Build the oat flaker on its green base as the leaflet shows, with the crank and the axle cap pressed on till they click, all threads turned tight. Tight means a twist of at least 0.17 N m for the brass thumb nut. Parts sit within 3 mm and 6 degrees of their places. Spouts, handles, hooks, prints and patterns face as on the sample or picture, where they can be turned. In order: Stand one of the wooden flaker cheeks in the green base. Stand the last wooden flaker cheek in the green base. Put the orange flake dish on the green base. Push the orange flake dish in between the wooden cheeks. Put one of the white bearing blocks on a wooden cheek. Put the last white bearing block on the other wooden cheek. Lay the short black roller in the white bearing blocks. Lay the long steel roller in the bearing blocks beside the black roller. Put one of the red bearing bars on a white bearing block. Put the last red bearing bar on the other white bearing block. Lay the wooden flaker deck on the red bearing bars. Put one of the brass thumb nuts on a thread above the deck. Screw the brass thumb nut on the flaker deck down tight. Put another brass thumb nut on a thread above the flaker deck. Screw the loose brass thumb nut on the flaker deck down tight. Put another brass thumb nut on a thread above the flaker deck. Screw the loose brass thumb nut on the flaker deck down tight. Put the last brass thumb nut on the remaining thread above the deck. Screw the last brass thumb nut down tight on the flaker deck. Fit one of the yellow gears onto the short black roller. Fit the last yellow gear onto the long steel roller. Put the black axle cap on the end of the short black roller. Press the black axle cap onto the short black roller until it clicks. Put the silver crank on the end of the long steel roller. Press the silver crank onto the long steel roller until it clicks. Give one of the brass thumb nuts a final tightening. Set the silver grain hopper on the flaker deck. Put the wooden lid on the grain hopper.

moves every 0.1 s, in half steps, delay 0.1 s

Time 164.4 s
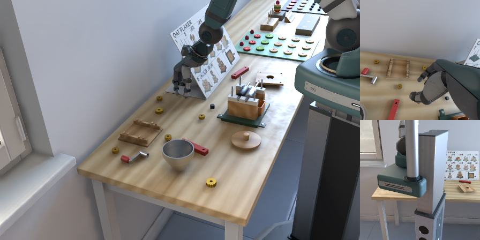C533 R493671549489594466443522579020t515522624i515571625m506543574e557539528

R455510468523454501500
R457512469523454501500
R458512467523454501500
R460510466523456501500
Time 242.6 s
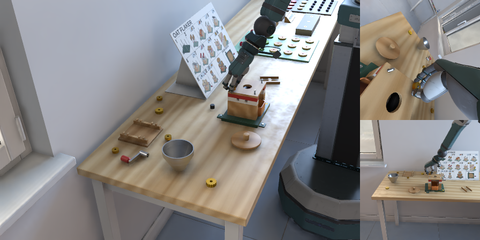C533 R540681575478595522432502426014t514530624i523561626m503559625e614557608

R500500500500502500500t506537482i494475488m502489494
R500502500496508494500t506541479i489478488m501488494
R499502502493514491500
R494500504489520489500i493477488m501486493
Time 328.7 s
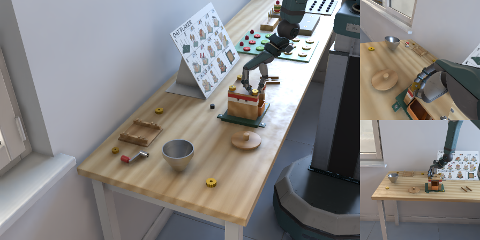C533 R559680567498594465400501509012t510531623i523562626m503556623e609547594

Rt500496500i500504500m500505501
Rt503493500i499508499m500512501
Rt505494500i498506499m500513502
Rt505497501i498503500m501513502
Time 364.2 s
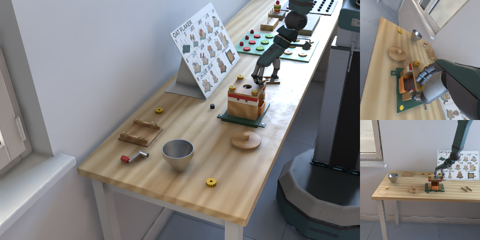C533 R573681581500600500408500461030t515524624i522569626m504569625e620544606

R484500543500512500500
R479502561500516500500
R485502565501516498500m499494499
R467500536501510498500i499496499
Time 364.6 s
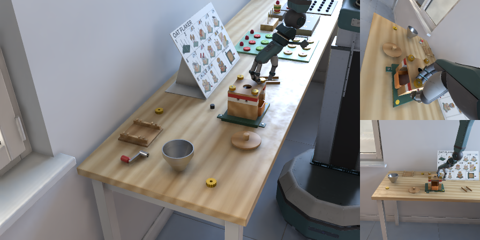C533 R571681589499600500405499468033t515524624i523575627m504571626e619543609

R448500500i498492499
R468500469500496500500i499497499
R503500456500490500500i500499500m500501500
R515498450500486500500i500501500
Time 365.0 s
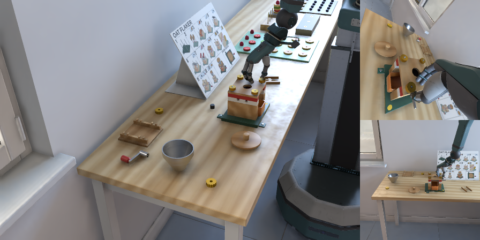C533 R564681588500600500405500469029t512523624i521568625m504568625e617545610

R512498446499488502500t506503500
R533500464499490502500t508507500
R558500496500494500500t506509499
R536498528500504500500t501503500
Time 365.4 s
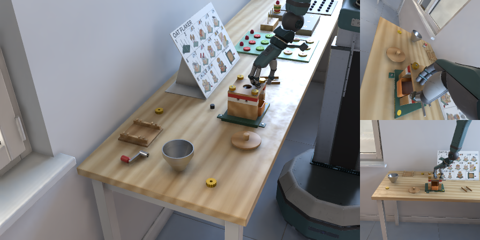C533 R570681580500600500408500461030t516524625i521569625m504569625e620544605

R495500548500512500500t499500500
R481502559501516498500m500498499
R485502565501516498500m499493498
R468500539500512500500t499499500
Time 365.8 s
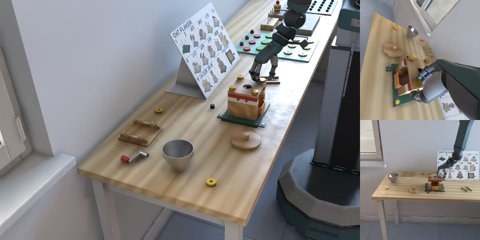C533 R571681589500600500405500468032t516525625i522575626m504571625e620543609

R448500500500504500500i500493499m500499500
R466502468500494500500
R502502453500488500500i500499500
R515498448500486500500
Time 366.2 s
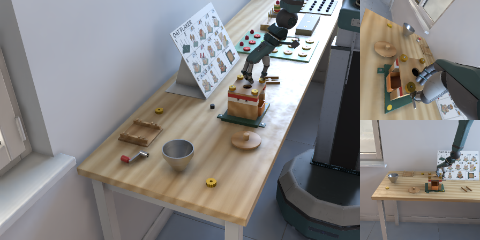C533 R564681588500600500405500468029t512524624i521568625m504568625e617545610

R514498447500488500500t506503500i500501500
R533500464499490502500t508507499
R556500496t505508499
R536498528500504500500t501502500
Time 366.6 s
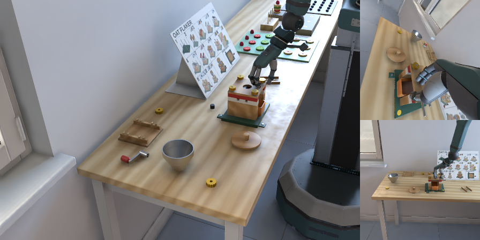C533 R570681580500600500408500460029t516524624i521569625m504568625e619544605

R495498548500512500500t499500500
R481502559501516498500
R485502565501518498500
R468500539m499495499
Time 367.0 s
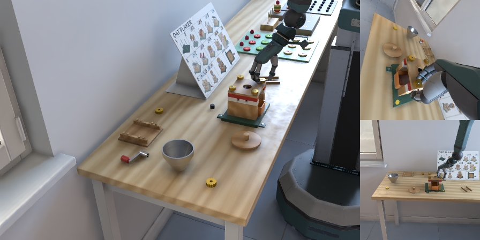C533 R571681589500600500405500468032t516525624i522575626m504570626e620543609

R448500500i499493499m500499500
R466502468500496500500
R502502453500488500500i500499500
R515498448500486500500m500501500
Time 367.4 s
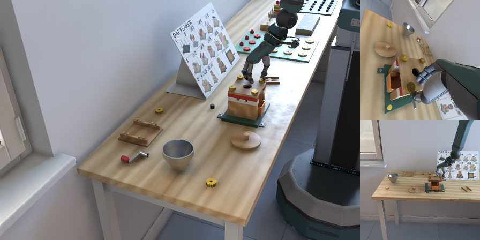C533 R564681588500600500405500469029t512524624i521568625m504568625e617545610

R514498447500488500500i500501500
R533500464499490502500t508507500
R556500496t505508500
R536498528500504500500t501502500
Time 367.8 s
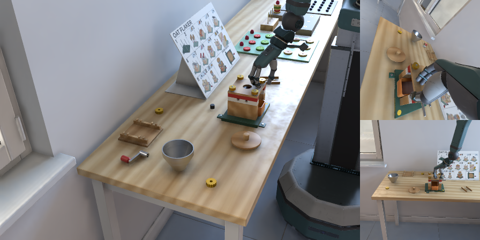C533 R570681580500600500408500461030t516524624i521569625m504569625e620544605

R495498548500512500500t499500500
R481502561501516498500
R485502565501516498500m499494498
R469500537500512500500i499496500m500495499
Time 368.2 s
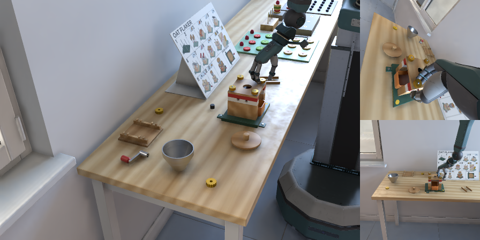C533 R570681589500600500405500468032t516525624i522575626m504571626e620543609

R447500497500504500500i499493499m500499500
R466502468501494498500
R503502458500490500500i500499500
R516498472499492502500i500501500
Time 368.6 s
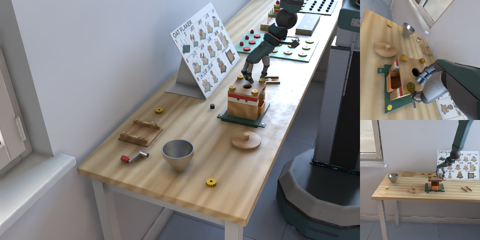C533 R564681588501600500405501469029t512524624i521568625m504568625e617545610

Rt506502500
Rt507504500
Rt507505499
Rt507507499
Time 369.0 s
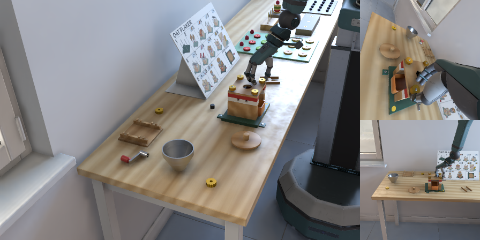C533 R566681586500600500406500466034t512520625i521569625m504568625e618545608

R499500493t506508499
R498500475500494500500t505509499
R503498458500490500500t504510499
R532498470500490500500t503511499
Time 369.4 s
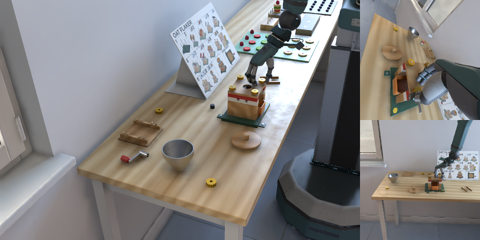C533 R566681582500600500407500463033t518521625i521569625m504568625e618545607

R560500497t499505499
R534500527499504502500t497498500
R492500549500512500500t496496500
R481502561501516498500t497496501
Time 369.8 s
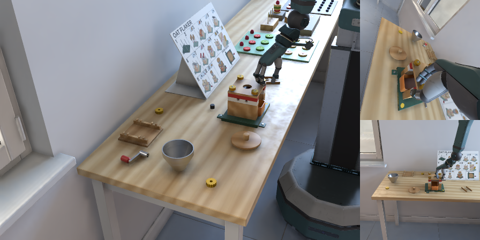C533 R573680583499600500407499463028t517528624i521569625m505573626e621543606

R485502565501516498500
R470500535500510500500m500496499
R449500498i500493499m500499500
R468502469500496500500i500498500
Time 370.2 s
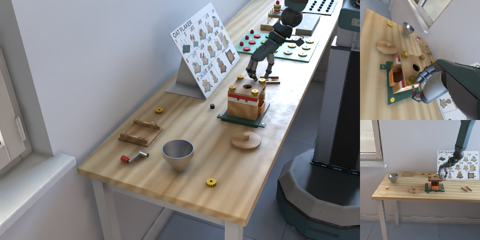C533 R567680592500600500404500471029t515525625i521570625m504568625e618543611

R502500453500490500500
R515498448500486500500
R512498446500486500500t507503500
R533500464500490500500t509507499
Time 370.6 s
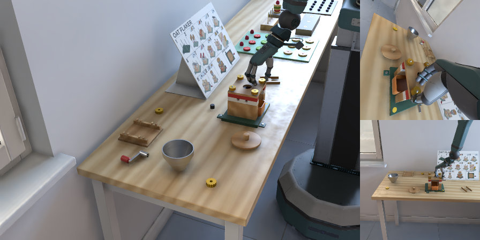C533 R567681583500600500407500464035t510518625i521569625m504568625e618545607

R556500496t505508499
R536498528499504502500t501502500
R495500548500512500500t499500500
R481502561501516498500t498499500
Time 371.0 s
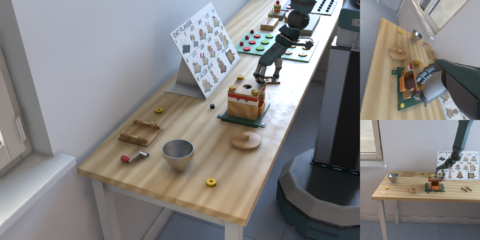C533 R573680583499600500407499463030t517526624i521569625m505573627e621543606

R485502567501516498500m499494498
R468500539500510500500m499495498
R448500500i499493499m500499500
R468502469500496500500i500498500
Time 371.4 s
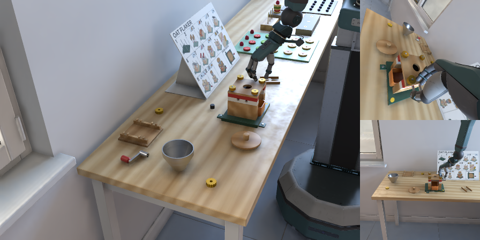C533 R567680592500600500404500471029t515525624i521569625m504568625e618543611

R504500454500488500500
R515498448500486500500i500501500
R510498446500488500500t507502500
R515500465500492500500t510507500
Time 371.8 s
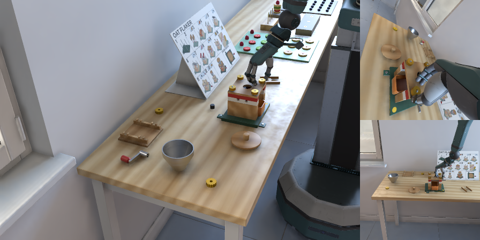C533 R566681583500600500407500464036t510518625i521569625m504568625e618545607

R528500495502494501500t506509499
R525500513508484506500t501503500
R510500513519472512500t499500500
R498502510524464515500t498499500
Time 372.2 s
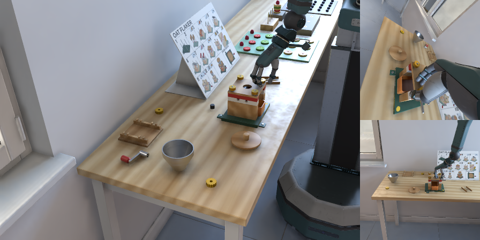C533 R570681582497600505411499454028t517526624i521569625m504568625e620544605

R495502511526464515500
R498502514524466515500
R498504514521470513500
R497504507512482507500i500499500
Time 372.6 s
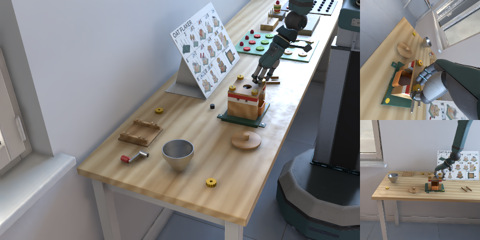C533 R569680585482596520426500433029t516525624i521570625m504568625e620544605

hold
R498506506
R498506506501500498500i500498500
Ri500497500
Rt499500500i500499500m500495500
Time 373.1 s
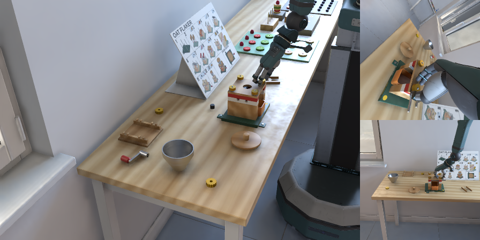C533 R569680585478595523430501429030t516525624i521570625m504568625e620544605

R499508508501502498500
R498510510i500500499m500495500
Ri500499500m500494500
Ri500501500m500495500
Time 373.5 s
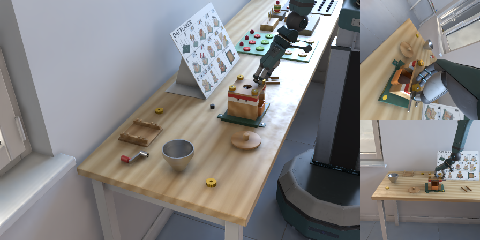C533 R569680585478595522429501429028t515524624i521571625m504563626e620544605

Rm500494500
Rt501507499i499497500m500497499
hold
Rm500498498
Ri500497500
hold
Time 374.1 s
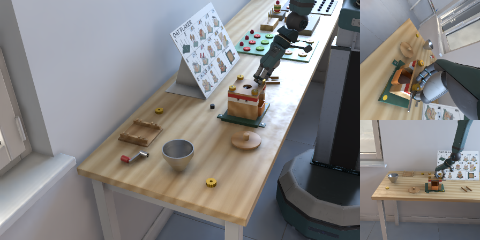C533 R569680585478595522430501429024t515526624i521571625m504560625e620544605

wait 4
R496508509496510494500
R495508511491518490500
R493508512490522487500
R493508512488524486500
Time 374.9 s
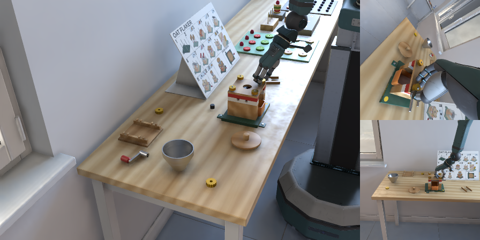C533 R569680585482596520425500433024t515526624i522570625m504560625e620544606

R493508512488526488500
R495506513488526488500t501506498i499496499m500497499
R495506513487526490500t500508499m500496499
R493504510485528489500
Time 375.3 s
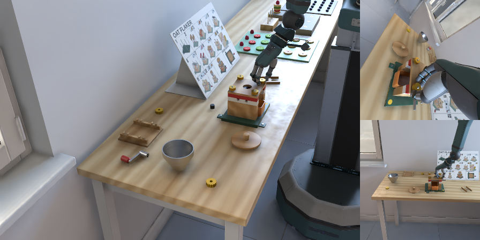C533 R568681586493599513415501447022t515527624i521568625m504560625e619544607

R494504508484528491500t500508498i500499500m501494498
R495502507485526494500t500509498i500497500m501493498
R496502505485526494500t500511497i500496500m500495499
R496502505483526495500t500511497i500495499
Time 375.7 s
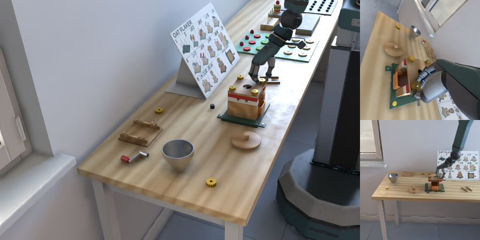C533 R568681587501600503407501464017t516529624i521566624m504558625e619544608

R498502506484526496500t501514497i500495499m500495499
R498502506484526496500t501515496i500495499
R498504504482526497500t501516495i499494498m500495498
R498504504482526497500t502517494
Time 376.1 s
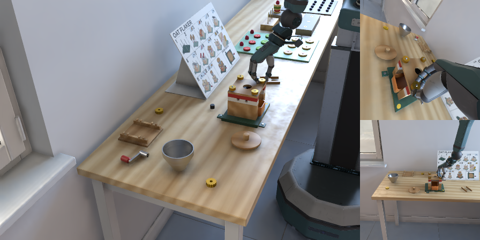C533 R568681587503599490402501481015t515530624i521563624m504556625e618544609

R498504504481526499500t502518494i499494498
R500504504481524499500t503519494i500493498
R498502504481524499500
R498502504480524500500t504520493i500491497
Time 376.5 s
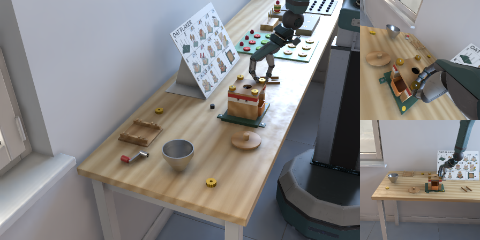C533 R568681588501597477400501499012t514531624i521563624m504553623e617545610

R498502504482522501500
R498502504487516501500t505523492i499488496m501497500
R497502501491510501500
Rt507524491i498487495
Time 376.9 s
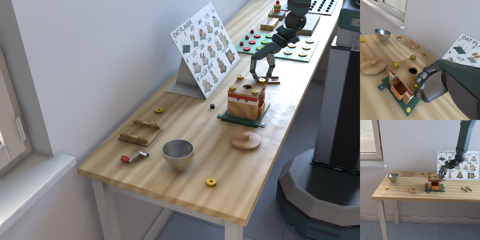C533 R569681588497594466401501513011t513532623i522563624m504552623e616546610

hold
Rt507526490i498485495
R498500499500500500500t507527490
Rt508528489i499484494m500498500
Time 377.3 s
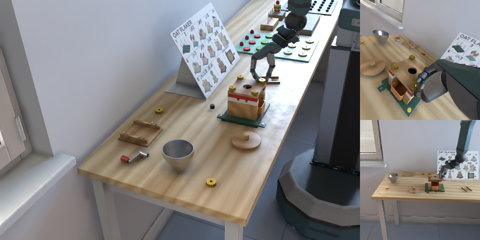C533 R569681588496594465401502515010t513532624i521563624m504551623e616546611

Rt508528488i500482493m500497499
R498502499t508529487
R500500500500500500500t508530487i499481493
Rt508530486i498480492m500497499
Rt508530486i498478491
Rt508531486
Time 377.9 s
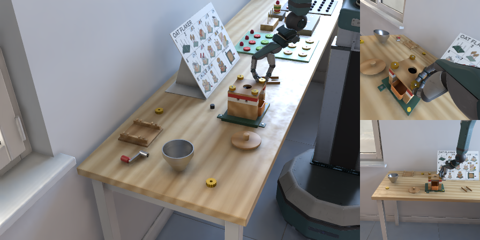C533 R569681588496594466401501514009t514534623i522565625m504551623e616546611

R500500500500500500500t508532485i498477490m500497499
Rt509533484i498476490
hold
Rt508535482i501472488m500495499
Rm501491495
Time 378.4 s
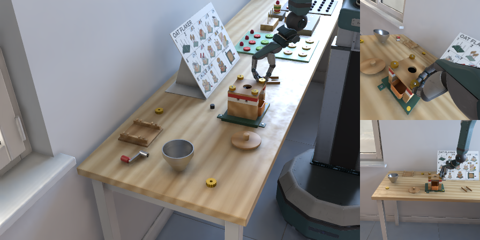C533 R569681589496594466401502514006t516535623i520564625m504548623e616546611

hold
Rt505524490i500481493m501497498
Rt501506498i500495499m500504502
Rt500498500i500502500m499507503
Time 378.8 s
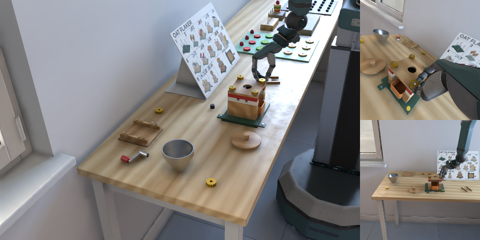C533 R569681589496594466401502514002t516535623i520564625m505541619e616546611

Rt500497500i500504500m499508503
Rt501495500i500507500m499512502
Rt500492500i501511500m499520502
Rt500491500i501506500m500520502
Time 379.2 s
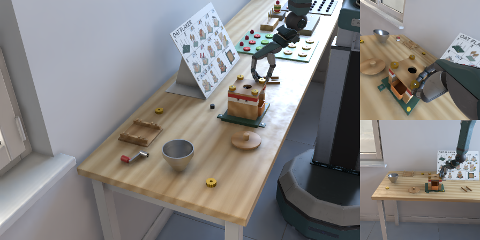C533 R569681589496594466401501514014t515531624i520569625m504550622e616546611

Rt499495500i501499500m500513502
Rt500499501i500493501m501510503
Rm501508503
R497502497503498499500i500497500m500508503
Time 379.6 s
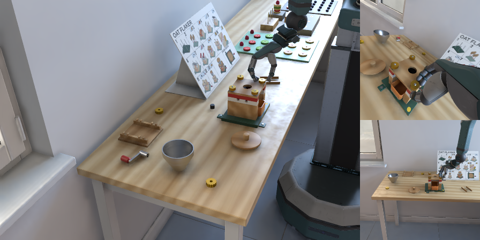C533 R569681588496594466401501514030t515523624i521572625m504566623e616546611

R494504493511486500500t500501500m500508503
R492504488520474500500m500508504
R493504486526466500500m500509504
R497506488528462501500
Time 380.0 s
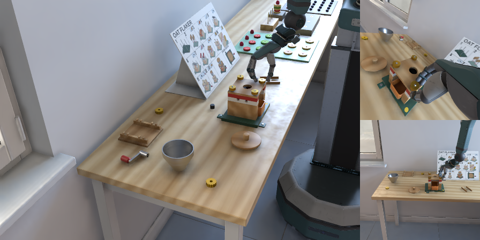C533 R568680588499596473400500505029t515525624i521569625m504568624e617545610

R500506489528462501500
R501506487527462503500
R501506487526460506500
R503504488525460508500
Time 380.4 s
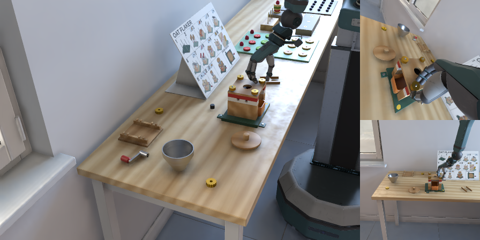C533 R568681587502600493403500477029t515525624i521569625m504569625e618544609

R504504491525460508500
R504504491525460508500
R506506492524462510500m500503501
R507506494522462514500m499500500
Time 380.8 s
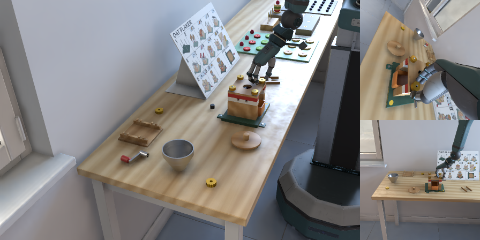C533 R568681587494599511413500450032t515525624i521569625m504574627e619544608

R508506497521466513500m500497499
R508508497517472511500i501501501m500495498
R505508498510484507500m500495498
R504508500504494500500i502501501
